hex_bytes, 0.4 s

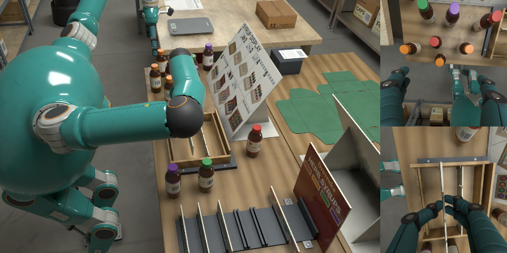R -4 749 877, 7 100 6, 98 -8 16, 0, tips 0 -8 145, 12 7 146, -12 8 146. L -133 621 1163, 0 100 0, 17 0 -99, 126, tips 0 75 145, 12 -74 147, -12 -74 147. Base. Camera 856, 1 67 74, 100 -1 0

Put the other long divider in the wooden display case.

7E77F18A57D97E9819FEF800800800800800800800800800800800800800800800000800800800800800800800800800800800800
